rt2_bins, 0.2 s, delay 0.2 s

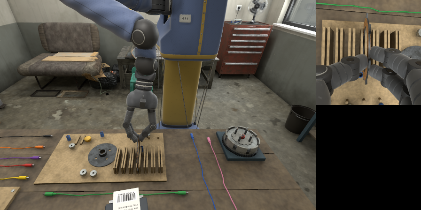R 790 -268 134, 39 -10 -91, 1 -99 12, 0, tips 0 -11 176, 15 10 178, -15 10 178. Base. Camera 1228 -190 579, -82 -1 -57, -2 100 1

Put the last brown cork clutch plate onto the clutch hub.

0 125 128 136 128 128 128 255 128 128 128 128 128 128 128 127 128 128 128 128
